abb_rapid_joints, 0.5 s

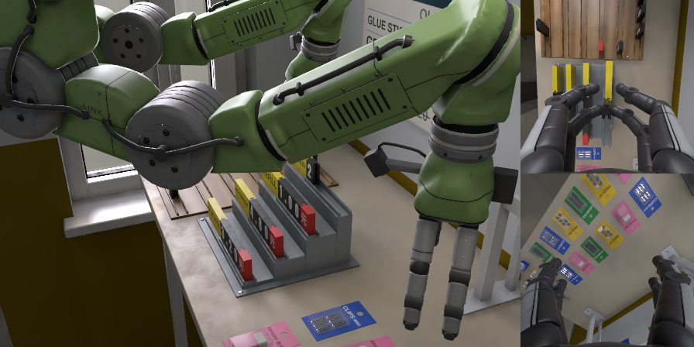R joints 49 -22 85 56 105 165 22, 337 -491 1051, 0 0 -100, 83 56 0, 126, tips 18 -74 147, 18 74 147, -18 74 147, -18 -74 147. L joints -41 13 61 36 92 160 -49, 484 -60 1045, 7 30 -95, 98 -22 0, 22, tips 19 19 146, 18 -19 147, -18 -13 144, -18 12 144. Torso joints 806. Base. Camera -81 -791 1429, 48 75 -46, 84 -55 -2
T_ROB_R: MoveAbsJ [48.8,-22.3,84.6,56.1,104.7,165.0,22.0], vmax, fine, tool0;
T_ROB_R: g_MoveTo 126.1;
T_ROB_R: Set_thumb [18.4,-73.8,146.7];
T_ROB_R: Set_index [18.4,73.7,146.7];
T_ROB_R: Set_middle [-18.4,73.7,146.7];
T_ROB_R: Set_ring [-18.4,-73.7,146.7];
T_ROB_L: MoveAbsJ [-40.6,12.6,61.2,36.0,92.0,159.9,-49.5], vmax, fine, tool0;
T_ROB_L: g_MoveTo 22.3;
T_ROB_L: Set_thumb [18.6,19.1,146.3];
T_ROB_L: Set_index [18.4,-19.2,146.6];
T_ROB_L: Set_middle [-18.4,-12.6,144.4];
T_ROB_L: Set_ring [-18.4,12.0,144.2];
Set_torso [806.2];
Set_base [0.0,0.0,0.0];

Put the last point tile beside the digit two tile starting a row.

T_ROB_R: MoveAbsJ [48.8,-22.5,84.8,56.1,104.6,165.1,21.9], vmax, fine, tool0;
T_ROB_R: Set_middle [-18.4,73.6,146.7];
T_ROB_L: MoveAbsJ [-44.1,19.3,51.4,38.2,95.3,157.7,-43.7], vmax, fine, tool0;
T_ROB_L: Set_thumb [18.6,19.2,146.3];
T_ROB_L: Set_index [18.4,-19.1,146.8];
T_ROB_L: Set_middle [-18.4,2.7,137.4];
T_ROB_L: Set_ring [-18.4,-3.3,137.1];
Set_base [0.2,0.0,0.0];
